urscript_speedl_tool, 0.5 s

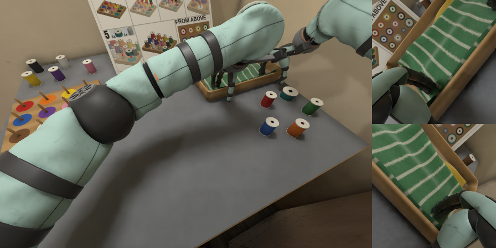R 289 291 420, 7 99 -16, -40 17 90, 69, tips 13 -2 105, 18 80 106, 3 80 105. L 112 291 344, 5 99 -16, 28 -17 -94, 69, tips 12 1 104, 18 -80 106, 4 -80 105. Base. Head 0 28. Camera 315, 0 80 60, 100 0 0

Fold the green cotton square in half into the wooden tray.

speedl(in_tool([-0.002, -0.004, -0.006, 0.14, 0.01, 0.00]), a=5) # right
rq_move(38) # right
set_thumb([0.000, 0.000, 0.000]) # right
set_index([0.000, 0.000, 0.000]) # right
set_middle([0.000, 0.000, 0.000]) # right
speedl(in_tool([0.004, 0.008, 0.002, 0.00, 0.00, 0.00]), a=5) # left
rq_move(39) # left
set_thumb([0.000, 0.000, 0.000]) # left
set_index([0.000, 0.000, 0.000]) # left
set_middle([0.000, 0.000, 0.000]) # left
set_base([0.000, 0.000, 0.000])
set_head([0.00, 0.00])
